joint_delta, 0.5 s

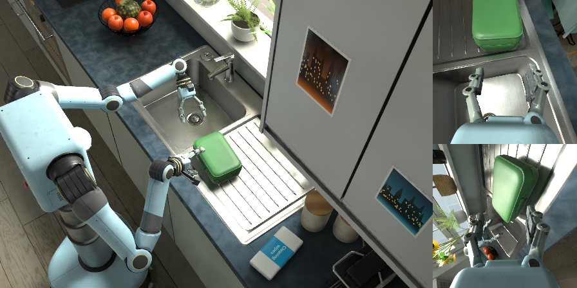R joints 9 35 140 -145 85 108, 472 -264 142, 77 20 -61, -59 -14 -79, 80. L joints 59 -12 47 43 -103 97, 599 -41 80, -17 -72 -67, -97 24 0, 80. Torso joints 452. Camera -44 -1115 1620, 34 48 -81, 82 -57 0

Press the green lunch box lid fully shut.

done
